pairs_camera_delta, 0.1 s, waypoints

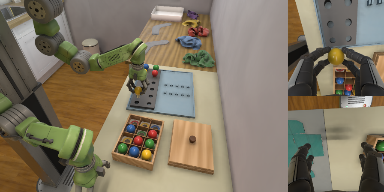R -169 303 611, 0 74 67, 23 -65 72, 126, tips 18 -74 147, 18 74 147, -18 74 147, -18 -74 147. L -32 -33 987, -1 73 68, 96 20 -21, 26, tips 19 21 146, 18 -21 146, -18 -22 146, -18 22 146. Base. Camera 784, 0 -74 -67

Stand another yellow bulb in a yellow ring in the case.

R: position x=+0 y=+0 z=+0 rotation rx=+0.0 ry=+0.1 rz=-0.1 | L: position x=-14 y=+54 z=-59 rotation rx=-0.3 ry=+0.1 rz=+0.3 grip=-15 thumb thumb_x=+0 thumb_y=-9 thumb_z=-3 index index_x=+0 index_y=+10 index_z=-3 middle middle_x=+0 middle_y=+12 middle_z=-4 ring ring_x=+0 ring_y=-11 ring_z=-4 | base forward=+0 left=+0 turn_left=+0.0
